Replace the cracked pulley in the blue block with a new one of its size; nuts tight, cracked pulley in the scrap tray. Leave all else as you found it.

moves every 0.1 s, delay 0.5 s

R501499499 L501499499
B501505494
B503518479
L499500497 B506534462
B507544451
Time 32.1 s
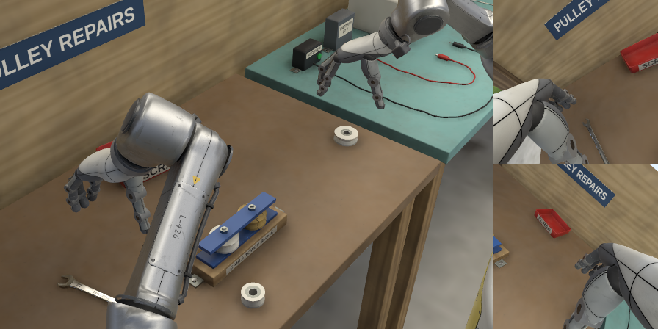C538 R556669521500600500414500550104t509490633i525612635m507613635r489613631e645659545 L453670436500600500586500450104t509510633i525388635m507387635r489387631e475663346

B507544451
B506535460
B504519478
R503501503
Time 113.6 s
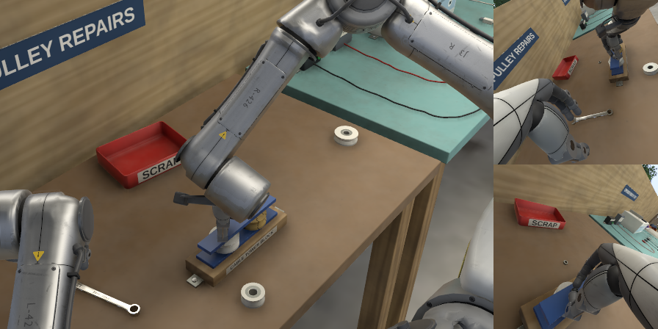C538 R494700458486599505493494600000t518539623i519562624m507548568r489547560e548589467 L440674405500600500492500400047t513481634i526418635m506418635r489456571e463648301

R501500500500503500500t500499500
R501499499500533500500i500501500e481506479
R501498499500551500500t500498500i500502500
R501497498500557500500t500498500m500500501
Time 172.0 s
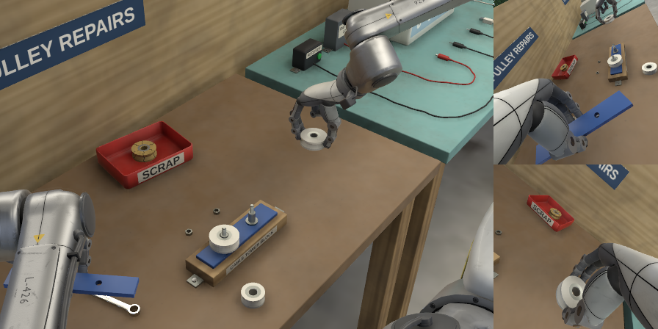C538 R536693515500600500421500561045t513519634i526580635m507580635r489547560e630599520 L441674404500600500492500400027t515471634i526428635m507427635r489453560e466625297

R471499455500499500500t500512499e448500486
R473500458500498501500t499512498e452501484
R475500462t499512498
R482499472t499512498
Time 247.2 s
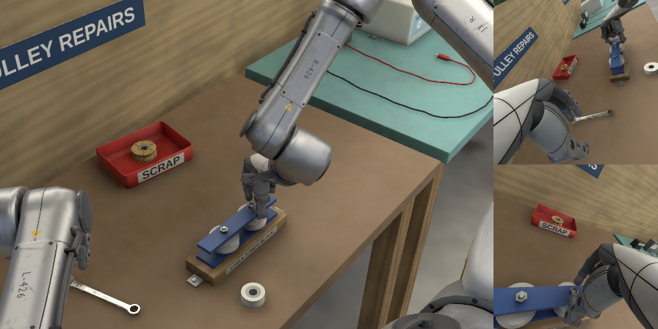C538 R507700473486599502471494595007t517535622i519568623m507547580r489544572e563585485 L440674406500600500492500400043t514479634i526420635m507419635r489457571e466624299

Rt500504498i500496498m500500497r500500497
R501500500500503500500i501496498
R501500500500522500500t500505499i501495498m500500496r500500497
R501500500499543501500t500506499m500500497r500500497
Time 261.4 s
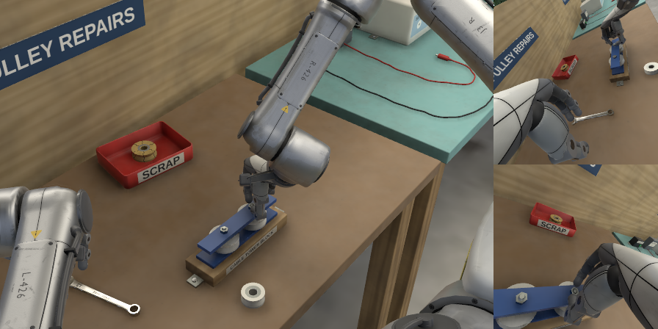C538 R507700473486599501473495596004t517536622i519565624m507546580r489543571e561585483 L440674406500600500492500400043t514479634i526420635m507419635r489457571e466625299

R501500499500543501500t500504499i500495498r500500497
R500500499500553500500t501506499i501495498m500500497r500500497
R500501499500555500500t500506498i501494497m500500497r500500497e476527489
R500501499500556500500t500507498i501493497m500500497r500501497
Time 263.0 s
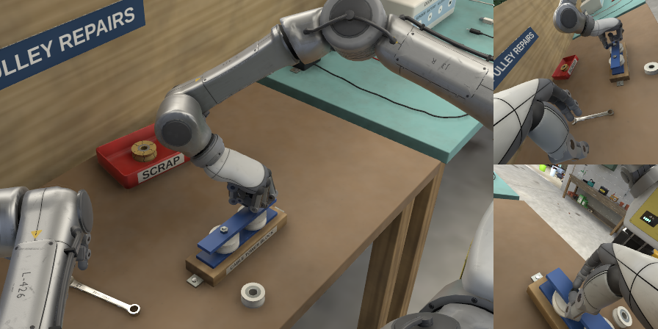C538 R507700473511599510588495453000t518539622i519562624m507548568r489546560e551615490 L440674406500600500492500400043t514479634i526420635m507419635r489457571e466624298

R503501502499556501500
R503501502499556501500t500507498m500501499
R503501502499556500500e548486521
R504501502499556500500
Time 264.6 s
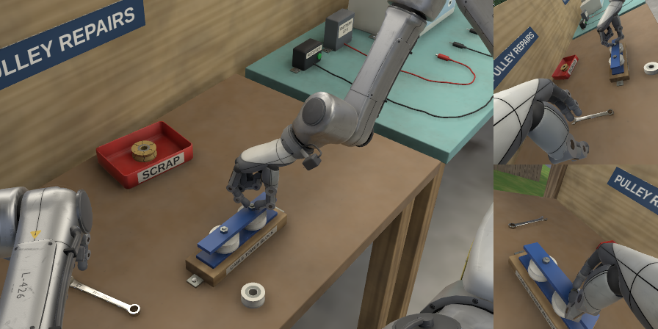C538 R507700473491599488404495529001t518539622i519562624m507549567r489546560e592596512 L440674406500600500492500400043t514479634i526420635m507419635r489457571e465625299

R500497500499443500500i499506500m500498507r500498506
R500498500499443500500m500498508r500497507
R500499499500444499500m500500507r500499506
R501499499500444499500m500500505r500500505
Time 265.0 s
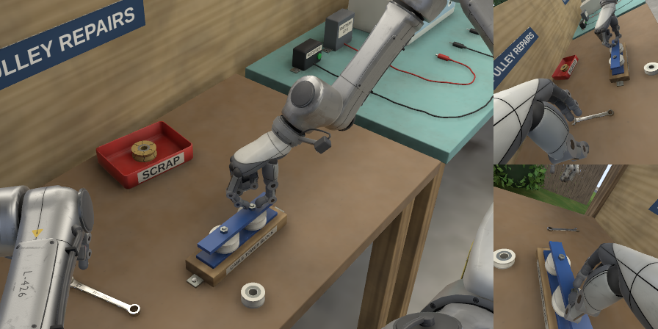C538 R507700474500599486408495462004t517536622i519565624m507549567r489546560e595600516 L440674406500600500492500400043t514479634i526420635m507419635r489457571e466625298

R501499498500444499500m500500503r500500503
R501499498500444499500m500500502r500500502
R501499498501443499500
R501499498501443499500e456508460
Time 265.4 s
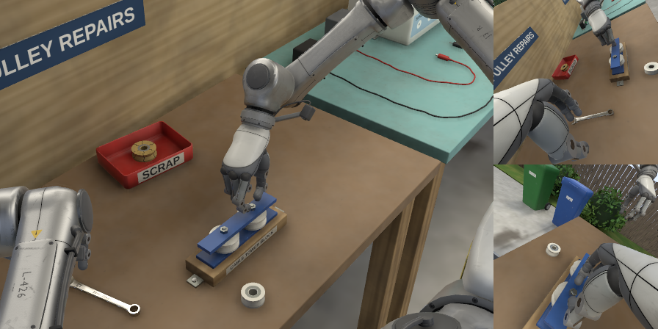C538 R507700474510599491465495406012t516531622i518571624m507547576r489543568e581608512 L440674406500600500492500400043t514479634i526420635m507419635r489457571e466624298

R502499498501443499500
R502499499501443499500
R502499499501443499500e476489464
R503499499501444500500
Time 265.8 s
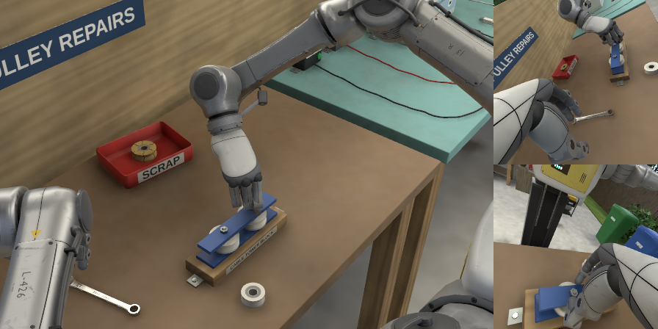C538 R507700474514599501544495411012t516530622i518571624m507547580r489544571e561614500 L440674406500600500492500400043t514479634i526420635m507419635r489457571e466624298

R503499499501444500500
R503498499501443500500
R503498500502443499500e500472481
R503499500502443500500
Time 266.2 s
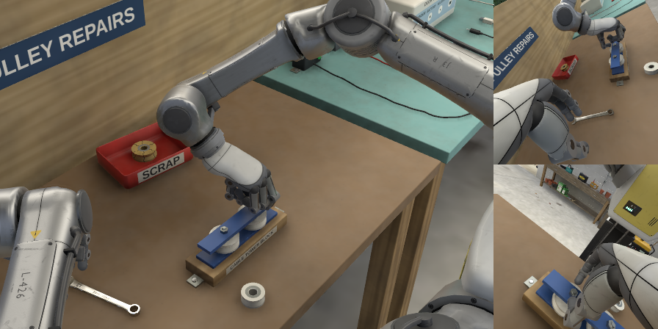C538 R507700474508599510596495471012t516530622i518571624m507547580r489544571e550612486 L440674406500600500492500400043t514479634i526420635m507419635r489457571e466624298

R503500500501444500500
R502500501500444500500e514473498
R502500501500444500500
R503500501501444500500
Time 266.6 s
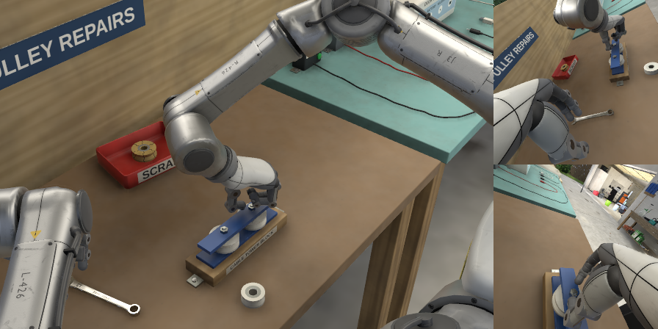C538 R507700474498599514586495550012t516530622i518571624m507547580r489544571e548600478 L440674406500600500492500400043t514479634i526420635m507419635r489457571e466624299

R503501500501447500500
R503500500500466500500
hold
hold
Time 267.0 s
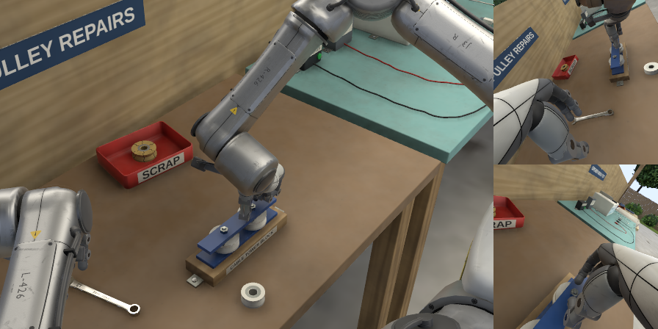C538 R507700474488599508522495597012t516530622i518571624m507547580r489544571e554589477 L440674406500600500492500400043t514479634i526420635m507419635r489457571e465624299

hold
hold
Rt500501500i500498500
Rt501504500i501495500
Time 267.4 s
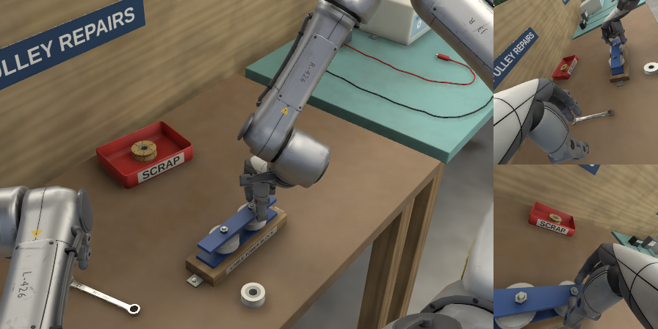C538 R507701474486599501472495596012t516530622i518571624m507547580r489544571e561584481 L440674406500600500492500400043t514479634i526420635m507419635r489457571e465624299

hold
Rt501504501i501495500
Rt500504501i500495500
Rt501504500i500495500
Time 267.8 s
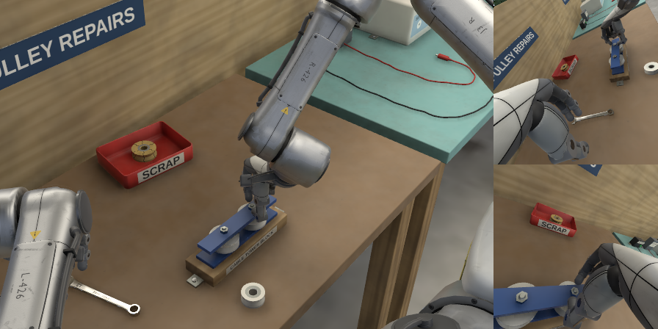C538 R507701473486599501472495596012t516530622i518571624m507547580r489544571e561584481 L440674406500600500492500400043t514479634i526420635m507419635r489457571e466624299

Rt501505500i500496500
Rt500502499i500498499
Rt500504498i501496497m500500498r500500497
Rt500503498m500500496
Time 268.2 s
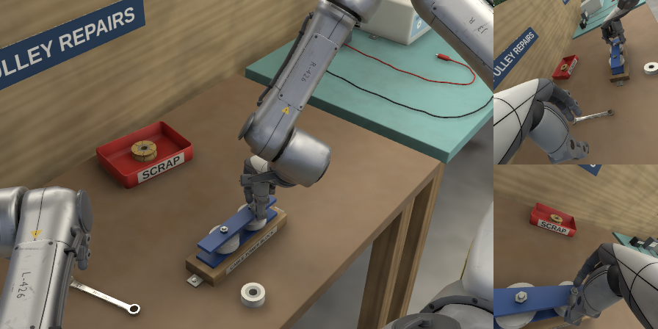C538 R507701473486599501472495596004t517536623i519564624m507547580r489544571e561584481 L440674406500600500492500400043t514479634i526420635m507419635r489457571e466624299

R501500499500503500500t500504499i501495498r500500497
R501500499500522500500t500505499i501494498m500500497r500500497e486508489
R500500499500543500500t500505499i501493498m500500497r500500497
R500500499500553500500t500506498i501493497m500500497r500500497
R500501499500555500500t500507498m500500497r500501497
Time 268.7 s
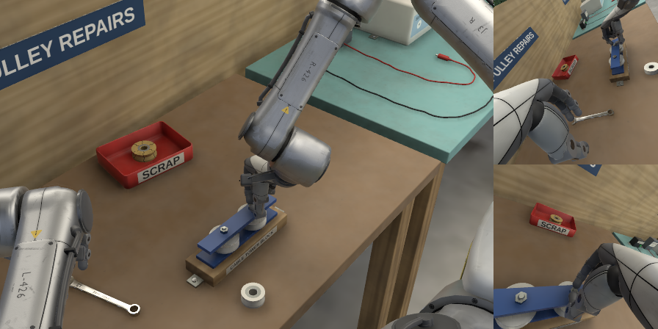C538 R507701473486599501472495596000t518539622i519562623m507547578r489544570e561584481 L440674406500600500492500400043t514479634i526420635m507419635r489457571e466624299

R500501500500556500500t500506498i501492496m500500497r500501497
R500501500500556500500e483532500
R500501500500556500500t500506498m500501497r500501498
R500501501500556501500
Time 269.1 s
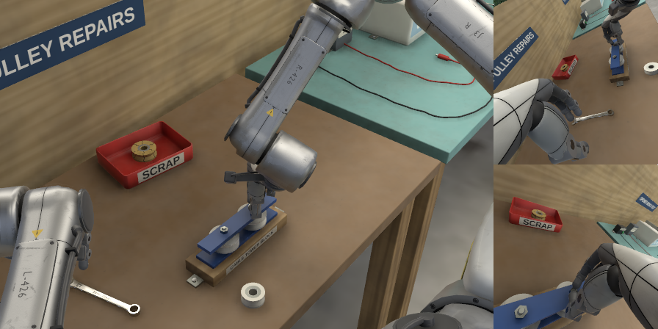C538 R507700473487599507513495599000t518539622i519562624m507547574r489544566e554589477 L440674406500600500492500400043t514479634i526420635m507419635r489457571e465625299

R500501501500555501500
R500501501500555500500t500506498m500501499r500501499
R500501502500556500500e507526522
R501501502500556501500
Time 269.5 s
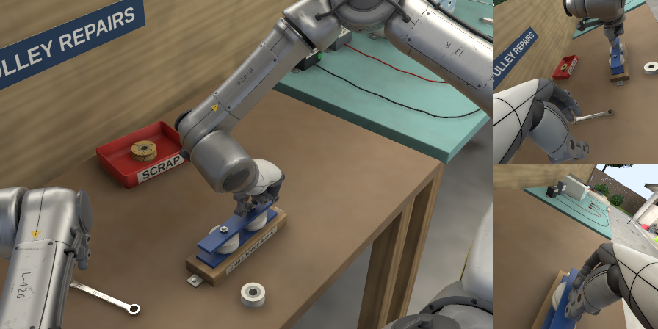C538 R507700473497599514581494559000t518539622i519562624m507547571r489545562e548601477 L440674406500600500492500400043t514479634i526420635m507419635r489457571e465624299

R501501502500555501500
R501501502499556501500
R502501502499556501500e532502535
R502501503500556500500
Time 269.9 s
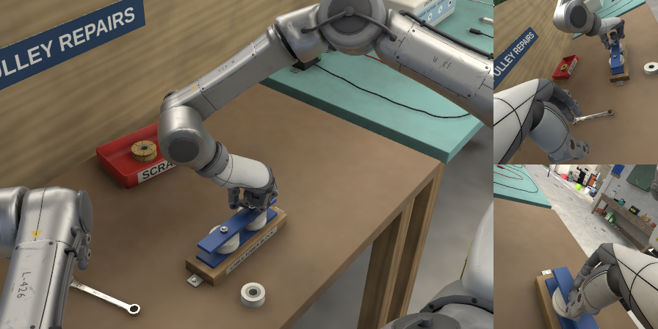C538 R507700473508599513598494482000t518539622i519562624m507548568r489546561e549612485 L440674406500600500492500400043t514479634i526420635m507419635r489457571e466624299

R503501503500556500500
R503501502499556501500
R503501502499556501500
R504501502499556501500
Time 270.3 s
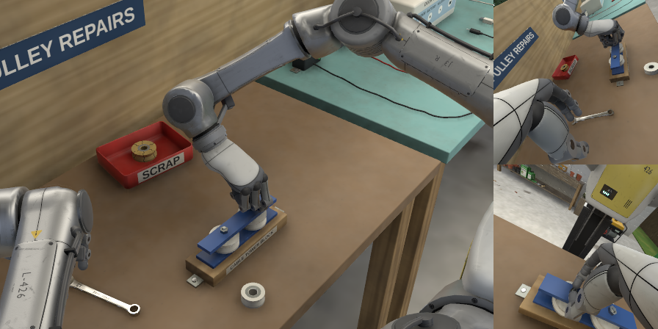C538 R507700473514599503555495416000t518539622i519562624m507549568r489546561e560615499 L440674406500600500492500400043t514479634i526420635m507419635r489457571e466624298

R504501501499556500500
R504501501499556500500
R504501500500556501500
R504500499500556501500
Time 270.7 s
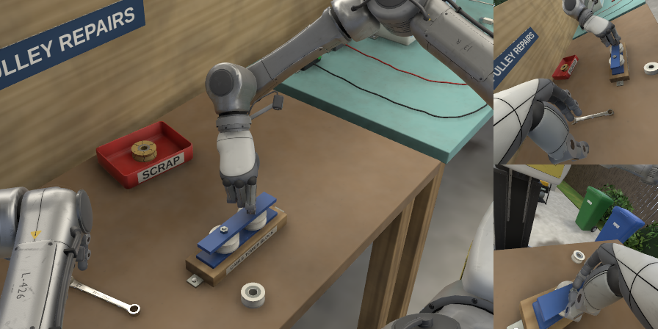C538 R507701473512599492478495403000t518539622i519562623m507549568r489546561e580610512 L440674406500600500492500400043t514479634i526420635m507419635r489457571e466624298

R503500499499556500500
R503500498500553500500t501506498i501495498e488494493
R504501499501536500500t500502499i500499499
R504501499501514500500t500501499i500501500e497509503
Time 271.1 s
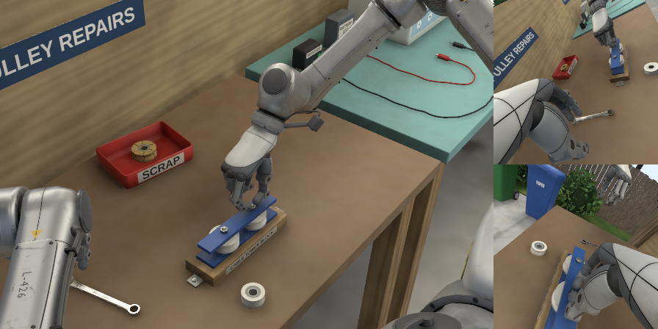C538 R507701474503599486414495449000t518539622i519562623m507549568r489546561e595602516 L440674406500600500492500400043t514479634i526420635m507419635r489457571e466625298

R502500500500484500500t500499500i500501500e510510508
R501499501500458500500t500498500i500501500
R501497502500446501500t500498500i500502500
R501497501500444501500t499496500i499503500
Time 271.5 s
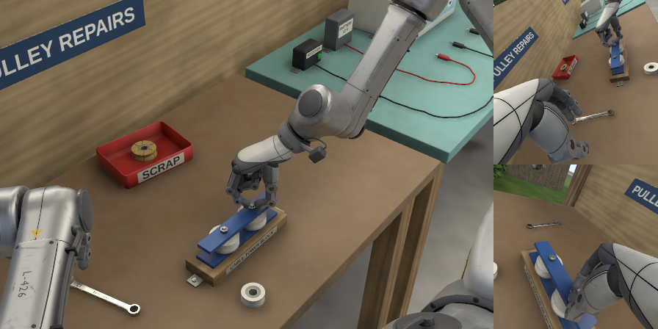C538 R507700474492599488403495523000t518539622i519562624m507549568r489546560e593598514 L440674406500600500492500400043t514479634i526420635m507419635r489457571e466625299

R500497500500443500500t499493500i499507500m500499503r500499503e477508495
R500498500500443499500t499495500m500499506r500498506
R501499501500443499500m500500506r500497507
R501498500499443499500i500502500m500500507r500499506e454524485
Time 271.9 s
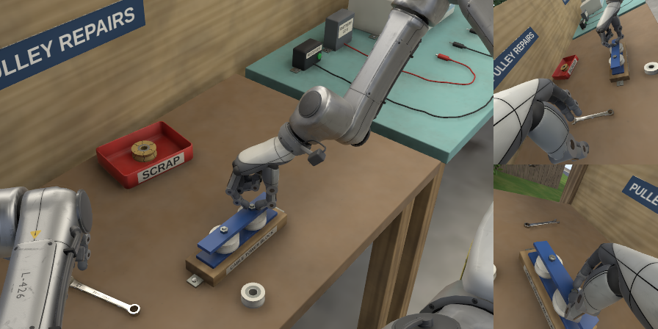C538 R507701473496599486401495491002t518537622i519563624m507549568r489546560e597600516 L440674406500600500492500400043t514479634i526420635m507419635r489457571e466624299

R501499499500444499500m500499506r500499504e452531483
R501499499500444499500r500500503
R501499499501444499500
R501499499501443499500m499500501
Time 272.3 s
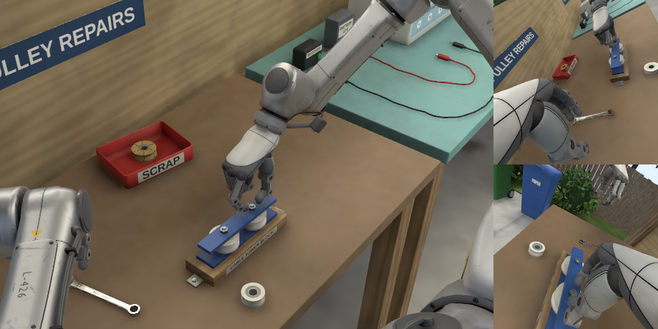C538 R507700474507599488439495421011t517531622i518570624m507548573r489545565e585604513 L440674406500600500492500400043t514479634i526420635m507419635r489457571e466624298

R502499498501443499500
R502499498501443499500e461502460
R502499499501443499500
R502498499502444499500
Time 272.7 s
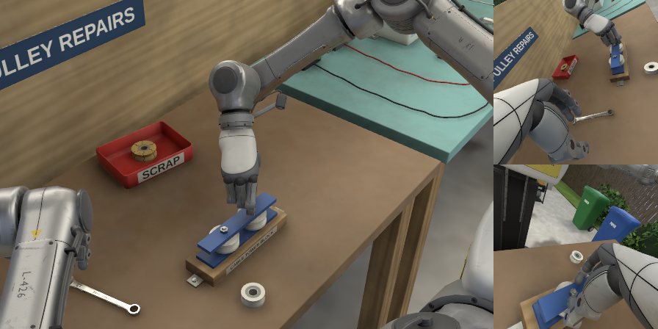C538 R507700474513599496515494401012t517531622i518571624m507547579r489543571e566614504 L440674406500600500492500400043t514479634i526420635m507419635r489457571e466624298

R503499499502444499500e483483468
R503498499502443499500
R503498500501443500500
R503498500501444500500
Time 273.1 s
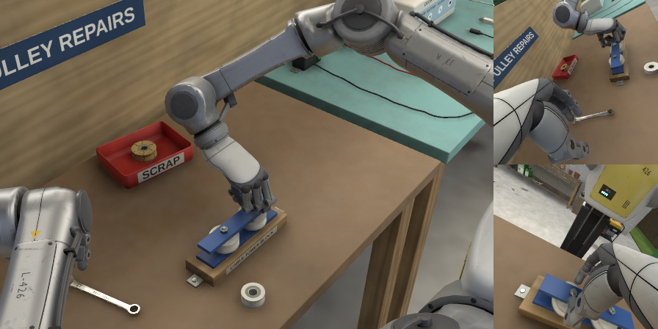C538 R507700473511599507583495444012t517531622i518571624m506547580r489544571e552614490 L440674406500600500492500400043t514479634i526420635m507419635r489457571e466624298

R503499501501444500500e505471487
R503500501501443500500
R503500501501444500500
R503500501501444500500
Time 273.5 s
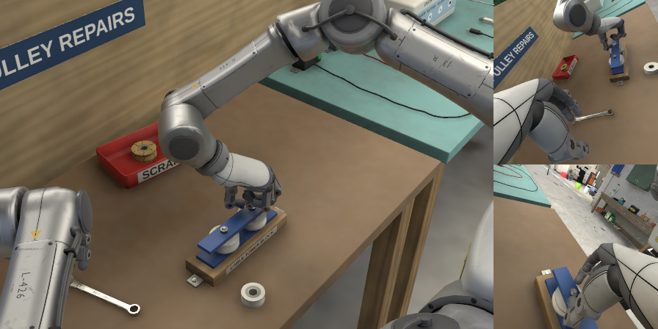C538 R507700473502599514597495522012t517531622i518571624m506547580r489544571e548604480 L440674406500600500492500400043t514479634i526420635m507419635r489457571e466624299

R502500501501444500500
R502500501500448500500e522481512
R502499500500466500500
hold
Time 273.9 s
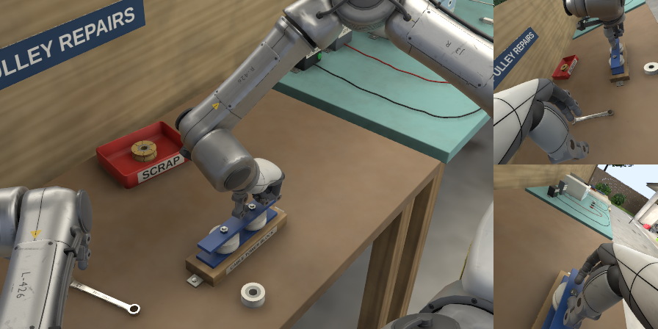C538 R507700473491599511550495586012t517531622i518571624m506547580r489544571e552592477 L440674406500600500492500400043t514479634i526420635m507419635r489457571e465624299

hold
R501500500
Rt500501500i500498500
Rt500504500i500495500
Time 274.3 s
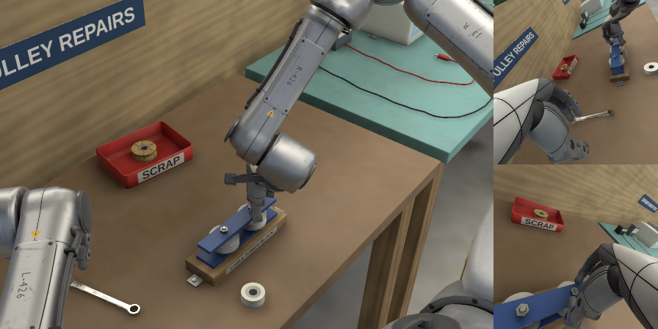C538 R507701473486599502477495597012t517531622i518571624m506547580r489544571e560584481 L440674406500600500492500400043t514479634i526420635m507419635r489457571e465625299

hold
Rt500504501i500495500
R501499500t501504501i501495500
Rt501504500i501495500
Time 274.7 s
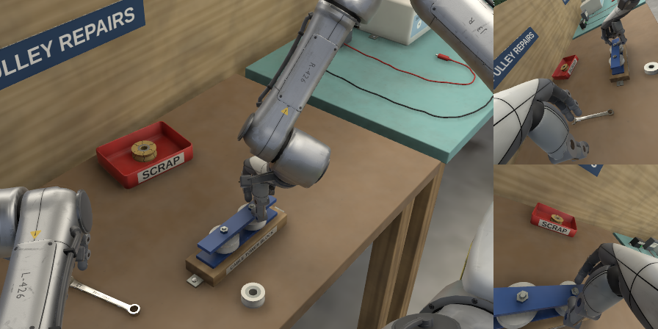C538 R507701473486599501472495596012t517531622i518571624m506547580r489544571e561584481 L440674406500600500492500400043t514479634i526420635m507419635r489457571e466625299

Rt501505500i501494500
Rt500503499i500497499
Rt500505498i500495497m500500497r500500497
Rt500504498
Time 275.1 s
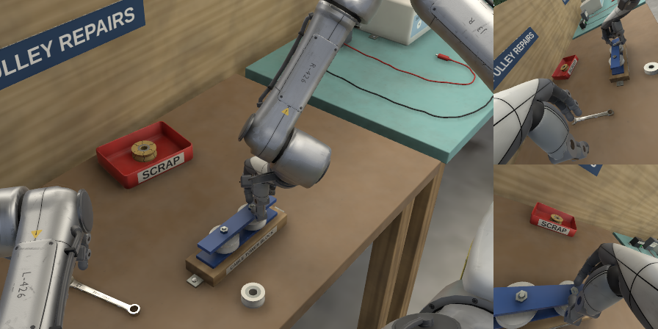C538 R507701473486599501472495596005t517535622i518567624m506546580r489544571e561584481 L440674406500600500492500400043t514479634i526420635m507419635r489457571e466624299

R501500500500503500500t501505499i501495498m501500496r500500497
R501500500500522500500t500506499i501494498m500500497r500500497
R501500499500544501500t500507498m500500497r500500497
R500500499500555500500t501508497i501493497m500500497r500500497
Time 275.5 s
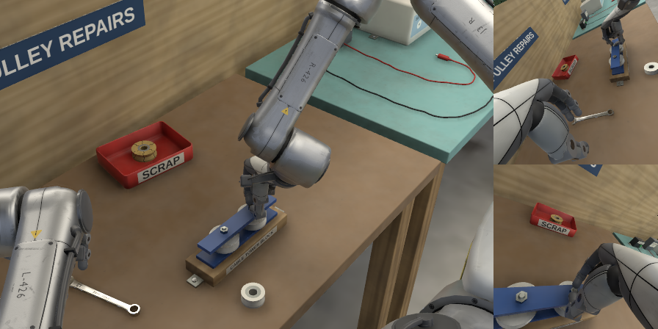C538 R507701473486599502472495596000t518539622i519563624m506547579r489544570e561584481 L440674406500600500492500400043t514479634i526420635m507419635r489457571e466624299

R500501499500556500500
R500501500500556500500t500508497m500500497r500501497e480530495
R500501500500556500500
R500501501500556500500t500508497m500501497r500501498
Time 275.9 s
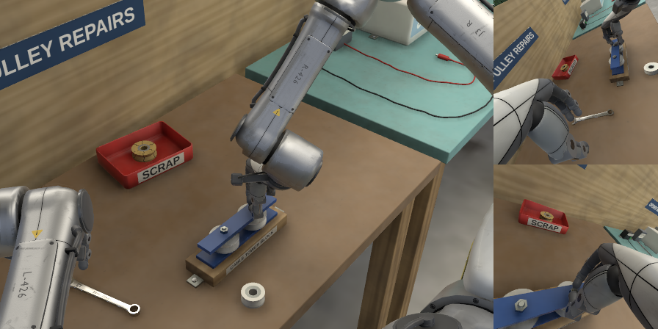C538 R507701473486599506503494600000t518540623i519562624m507547574r489544566e556587479 L440674406500600500492500400043t514479634i526420635m507419635r489457571e466624299

R500501501500556501500
R500501501500557501500t500508497m500501498r500501498
R501501502499557501500e502530520
R501501502499556501500
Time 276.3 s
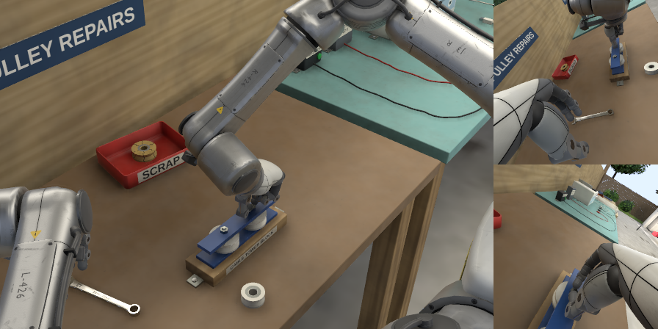C538 R507701473496599514575494566000t518540622i519563624m507547571r489544562e548599477 L440674406500600500491500400043t514479634i526420635m507419635r489457571e465624299

R501501502500556500500t500508497m500501499r500501500
R501501502500556500500t500508497
R502501502500557500500t500508497e528508534
R502501502500557501500t500507497
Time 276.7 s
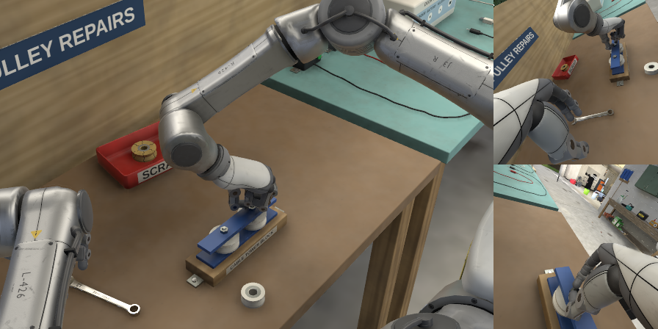C538 R507701473507599513599494489000t518540622i519563624m507548568r489546560e548611484 L440674406500600500492500400043t514479634i526420635m507419635r489457571e466624299

R502501502499557501500t500508497
R503501502499556501500t500508498
R503501502499557500500t500508498e549489531
R503501501499557500500t500508498
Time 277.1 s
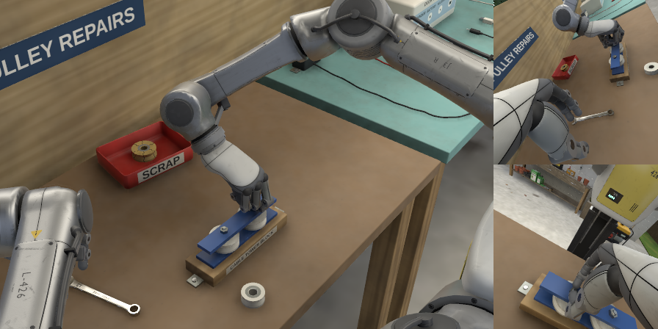C538 R507701474514599504561495421000t518540622i519563624m507549567r489546560e557616496 L440674406500600500492500400043t514479634i526420635m507419635r489457571e466624298

R503501501500557501500t500508497
R504501501500557501500t500508497
R504501500499555501500t500508498
R503500500499543500500t500508498
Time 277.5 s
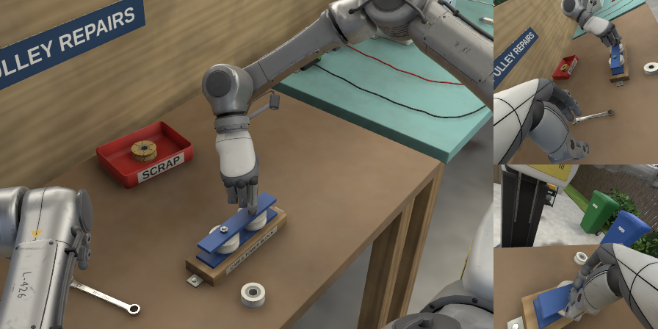C538 R507701474513599493483495402000t518539622i519562624m507549567r489546560e576612511 L440674406500600500492500400043t514479634i526420635m507419635r489457571e466624298

R503500500499532500500t500508498
R502501500500526500500t500508497
R502501499500524501500t500508497
R502501499500524501500t500508497
